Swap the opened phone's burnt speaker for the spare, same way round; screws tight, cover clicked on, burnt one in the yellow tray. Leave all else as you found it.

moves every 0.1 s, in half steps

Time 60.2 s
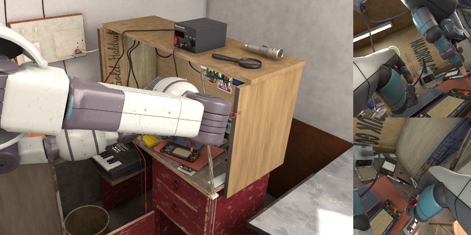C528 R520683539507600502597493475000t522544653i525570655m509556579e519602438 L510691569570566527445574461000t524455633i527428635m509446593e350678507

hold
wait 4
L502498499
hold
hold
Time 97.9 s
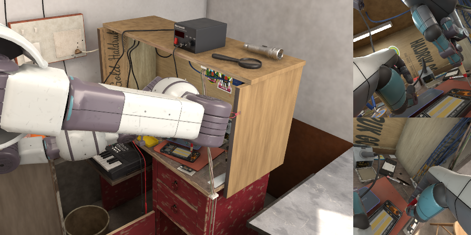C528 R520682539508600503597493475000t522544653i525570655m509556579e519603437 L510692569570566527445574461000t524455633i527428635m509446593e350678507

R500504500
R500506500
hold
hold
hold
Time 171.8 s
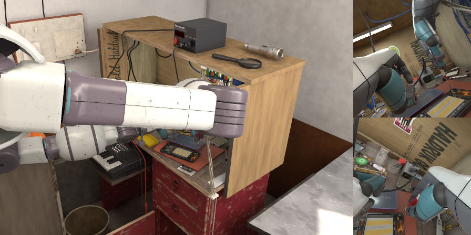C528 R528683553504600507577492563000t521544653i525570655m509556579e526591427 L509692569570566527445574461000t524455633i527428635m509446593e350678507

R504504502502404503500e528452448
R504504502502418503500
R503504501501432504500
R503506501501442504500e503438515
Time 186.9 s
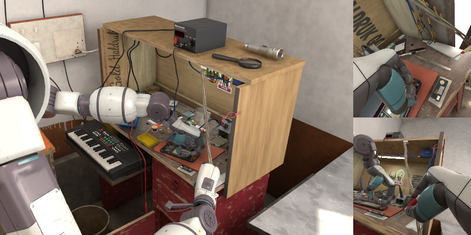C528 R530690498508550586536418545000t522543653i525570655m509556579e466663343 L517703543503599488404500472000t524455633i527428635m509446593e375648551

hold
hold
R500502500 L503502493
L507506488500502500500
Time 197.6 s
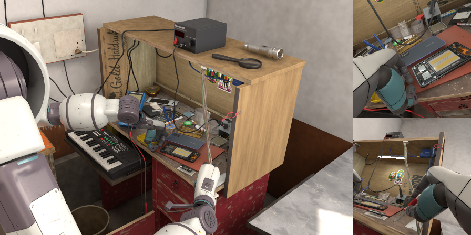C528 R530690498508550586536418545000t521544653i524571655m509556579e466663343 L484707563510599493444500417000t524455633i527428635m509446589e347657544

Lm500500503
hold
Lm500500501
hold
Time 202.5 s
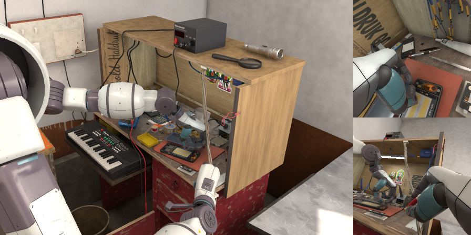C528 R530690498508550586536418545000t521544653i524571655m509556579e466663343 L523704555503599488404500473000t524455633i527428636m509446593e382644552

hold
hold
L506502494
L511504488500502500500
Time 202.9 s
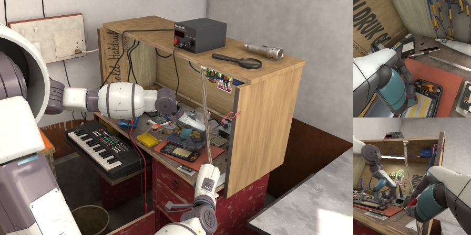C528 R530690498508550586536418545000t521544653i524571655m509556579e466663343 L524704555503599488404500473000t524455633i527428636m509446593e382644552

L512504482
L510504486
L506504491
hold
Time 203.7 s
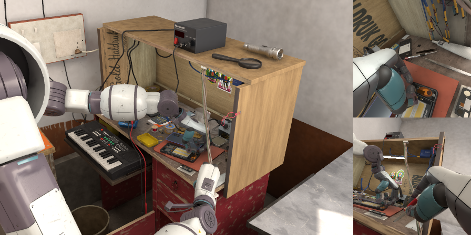C528 R530690498508550586536418545000t521544653i524571655m509556579e466663343 L526705552503599488404500474000t524455633i527428636m509446593e385645550

L500498500
hold
hold
hold
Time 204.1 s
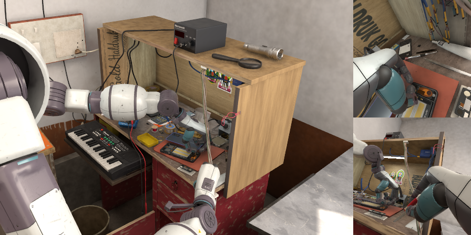C528 R530690498508550586536418545000t521544653i524571655m509556579e466663343 L526705552503599488404500474000t524455633i527428636m509446593e385645550

hold
hold
L500502500
L500506500
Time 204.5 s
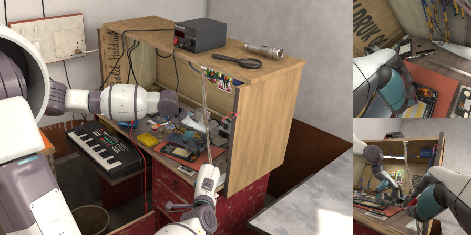C528 R530690498508550586536418545000t521544653i524571655m509556579e466663343 L526705552503599488404500474000t524455633i527428636m509446593e385645550

hold
L499506498
L500504500
L500506500
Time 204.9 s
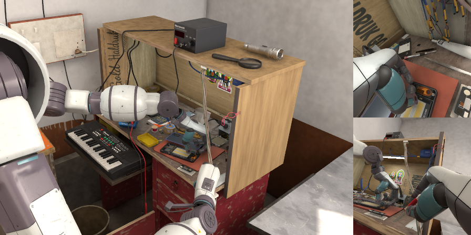C528 R530690498508550586536418545000t521544653i524571655m509556579e466663343 L526706552503599488404500474000t524455633i527428636m509446593e385645550

L500500500
hold
hold
hold
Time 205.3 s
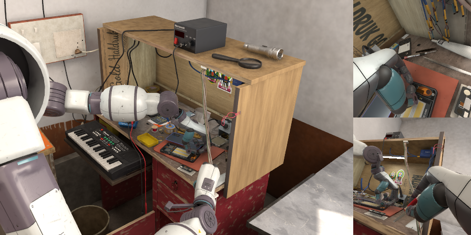C528 R530690498508550586536418545000t521544653i524571655m509556579e466663343 L526706552503599488404500474000t524455633i527428635m509446593e385645550

hold
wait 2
Li500501500
Lt500496500i501505500
hold
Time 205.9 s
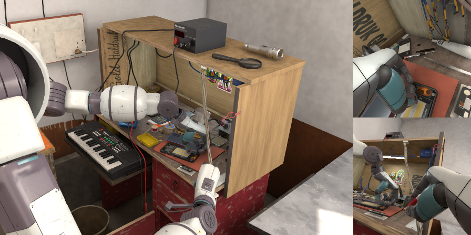C528 R530690498508550586536418545000t521544653i524571655m509556579e466663343 L526706552503599488404500474000t524453633i528431635m509446593e385645550

Lt500496500i500505500
Lt500501500i500501500
Lt500498499i500502499m500500498
Li501503498m500501496
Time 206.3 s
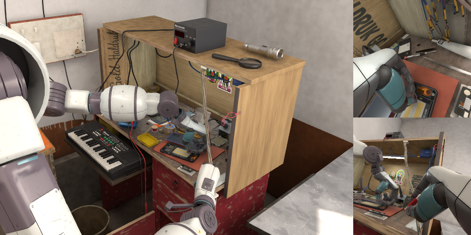C528 R530690498508550586536418545000t521544653i524571655m509556579e466663343 L526706552503599488404500474000t524452633i528433635m509446593e385645550

hold
Li500502499m500500496
Lm500500497
Lm500499497
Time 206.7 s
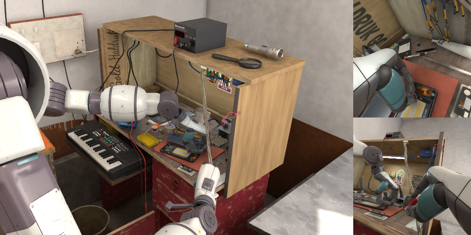C528 R530690498508550586536418545000t521544653i524571655m509556579e466663343 L526706552503599488404500474000t524451633i528434635m509446588e385645550

Lm500499498
hold
L500498500
L500496500
L500494500
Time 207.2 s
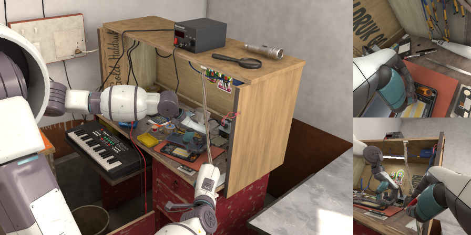C528 R530690498508550586536418545000t521544653i524571655m509556579e466663343 L526706552503599488404500474000t524451633i528434635m509445586e385645550

L500494500
L500496500
L500498500m500500499
Lm500500498
hold
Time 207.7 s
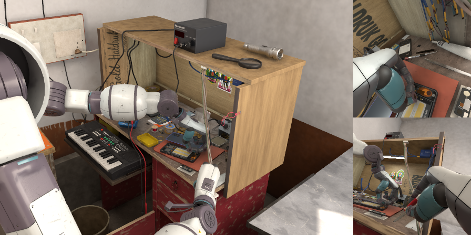C528 R530690498508550586536418545000t521544653i524571655m509556579e466663343 L526705552503599488404500474000t524451633i528434635m509445584e384645550

hold
L501498497500496500500m500500499
L503496491500492500500
L506496477500482500500
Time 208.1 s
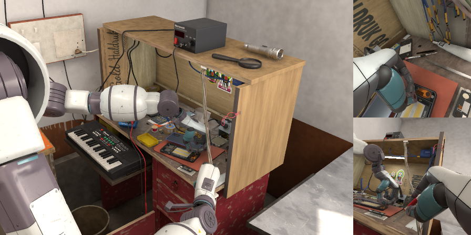C528 R530690498508550586536418545000t521544653i524571655m509556579e466663343 L526704551504599488405500470000t524451633i528434635m509445583e385645550

L512498464500470500500
L515500457500464500500
L515500457502462499500
L515502457503462501500
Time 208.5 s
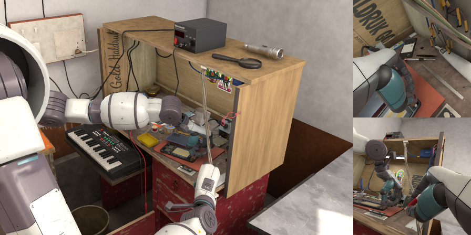C528 R530690498508550586536418545000t521544653i524571655m509556579e466663343 L529704543507599489415500447000t524451633i528434635m509445583e387651542

L515502457501462502500
L511504469501474502500
L505506485502488499500
L501510497
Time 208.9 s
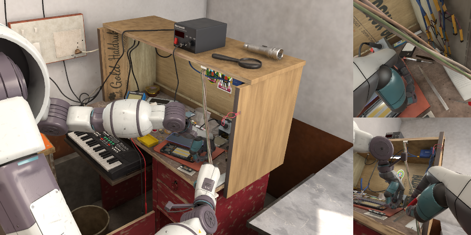C528 R530690498508550586536418545000t521544653i524571655m509556579e466663343 L531705538508599491424500435000t524451633i528434635m509445583e391656534

L500512500
L500508500
L500504500
hold
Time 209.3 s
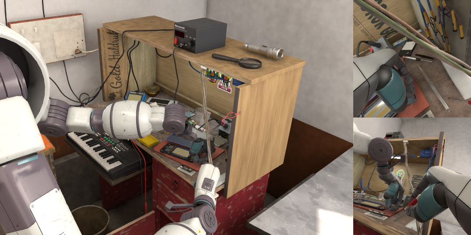C528 R530690498508550586536418545000t521544653i524571655m509556579e466663343 L531706538508599491424500435000t524451633i528434635m509445583e391656533

hold
hold
hold
hold
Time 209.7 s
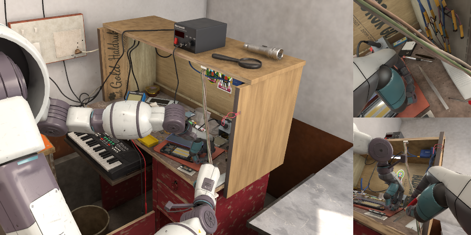C528 R530690498508550586536418545000t521544653i524571655m509556579e466663343 L531706538508599491424500435000t524451633i528434635m509445583e391656533

hold
hold
L500502500
L500504500m500500501
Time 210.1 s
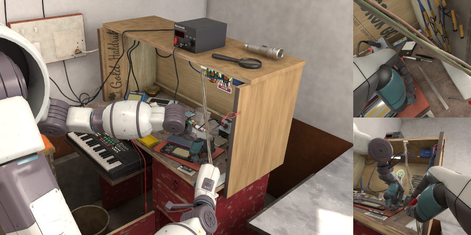C528 R530690498508550586536418545000t521544653i524571655m509556579e466663343 L531706538508599491424500435000t524451633i528434635m509445583e391656533

hold
L500504500
Lm500500501
hold
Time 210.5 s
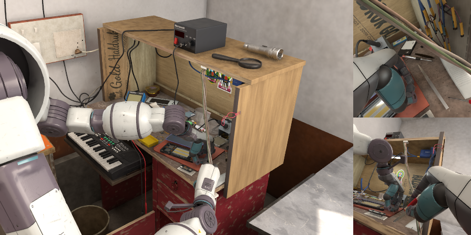C528 R530690498508550586536418545000t521544653i524571655m509556579e466663343 L531707538508599491424500435000t524451633i528434635m509445584e390656533

L500502500
Le502496506
L500504500
hold
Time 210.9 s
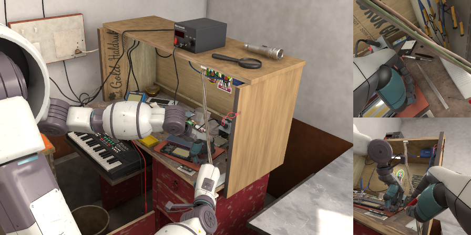C528 R530690498508550586536418545000t521544653i524571655m509556579e466663343 L531708538508599491424500435000t524451633i528434635m509445585e391656534

L500504500
L500500500
hold
Lm500500499
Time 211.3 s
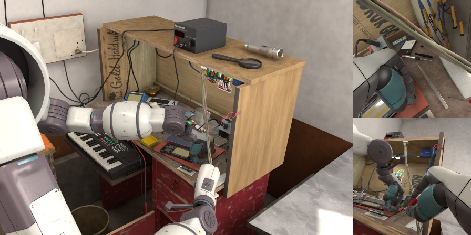C528 R530690498508550586536418545000t521544653i524571655m509556579e466663343 L531708538508599491424500435000t524451633i528434635m509445585e391656534

hold
Lm500500499
Lm500500499
hold
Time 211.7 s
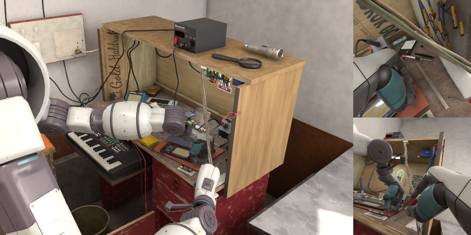C528 R530690498508550586536418545000t521544653i524571655m509556579e466663343 L531708538508599491424500435000t524451633i528434635m509445583e391656534

Lm500500501
hold
hold
Lt501500500i500499500m500500502
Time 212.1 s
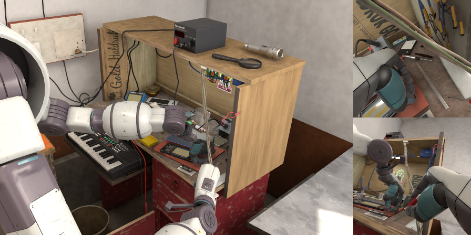C528 R530690498508550586536418545000t521544653i524571655m509556579e466663343 L531708538508599491424500435000t524451633i528434635m509445584e391656534

Lt500503500i499496500m500500506
Lt500505500i499494500m500500507
Lm499500506
hold
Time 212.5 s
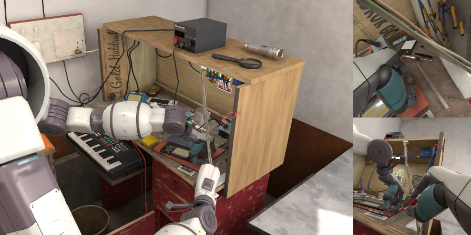C528 R530690498508550586536418545000t521544653i524571655m509556579e466663343 L531708538508599491424500435000t524455633i527428635m509446592e391656534

hold
Lt500501501
hold
Lt500501501
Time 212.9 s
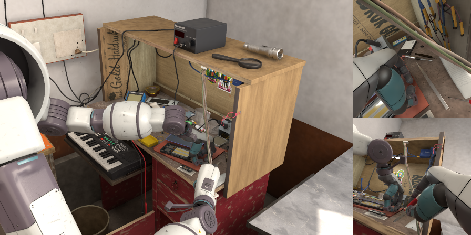C528 R530690498508550586536418545000t521544653i524571655m509556579e466663343 L531708538508599491424500435000t524455633i527428635m508446593e391656534

hold
hold
hold
Lt501502500
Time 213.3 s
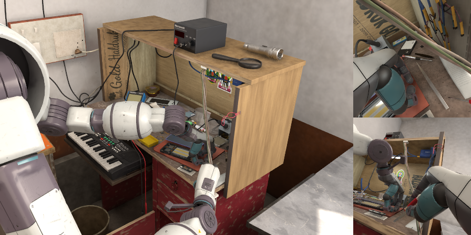C528 R530690498508550586536418545000t521544653i524571655m509556579e466663343 L531708538508599491424500435000t524455633i527428635m508446593e391656534

hold
L500498500t500502501
L500496500t500501501
L500492500
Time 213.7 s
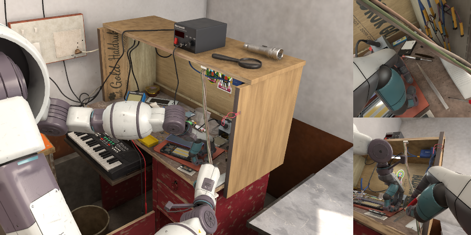C528 R530690498508550586536418545000t521544653i524571655m509556579e466663343 L531707538508599491424500435000t524457634i527428635m508446593e391656534

L498492501t500499500
L494490502
L489492505
L484490508
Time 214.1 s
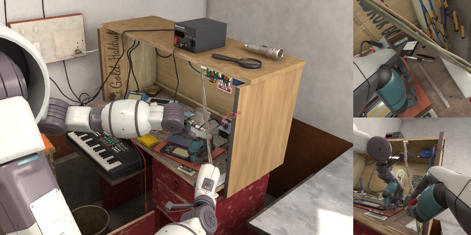C528 R530690498508550586536418545000t521544653i524571655m509556579e466663343 L530705538508599491424501435000t525456634i527428635m508446593e389656535

L481492508499500503500
L486494504
hold
hold
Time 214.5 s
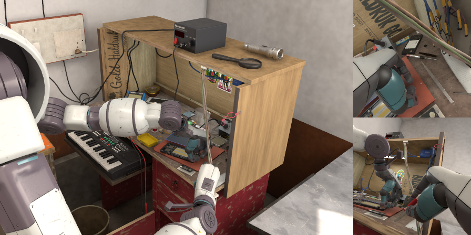C528 R530690498508550586536418545000t521544653i524571655m509556579e466663343 L527704539507599491424500435000t525456634i527428635m508446593e387656536

hold
hold
hold
hold
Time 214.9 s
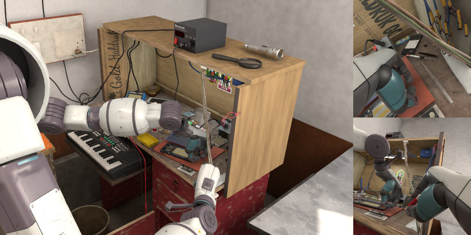C528 R530690498508550586536418545000t521544653i524571655m509556579e466663343 L527704539507599491424499435000t525456634i527428635m508446593e387656536

hold
hold
hold
hold
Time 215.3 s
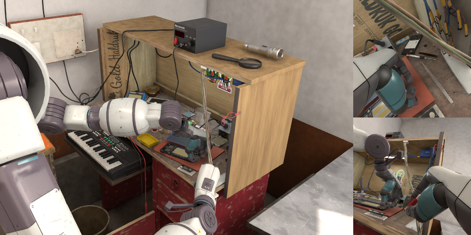C528 R530690498508550586536418545000t521544653i524571655m509556579e466663343 L527704539507599491424499435000t525456634i527428635m508446593e387656536

hold
L483476504493490490500
L467456505484478479500
L451450508477470472500
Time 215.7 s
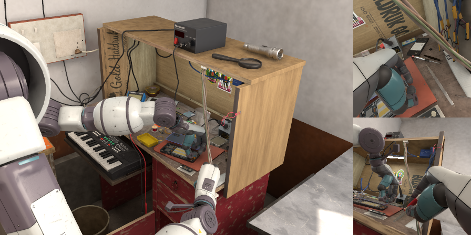C528 R531690498507550586536418545000t521544653i524571655m509556579e466663343 L523699540517597485431501428000t525456634i527428635m508446593e382658536

L447458506475468469500
L443462508474466467500e412538474
L450466504475468469500e420536469
L467478505484478479500
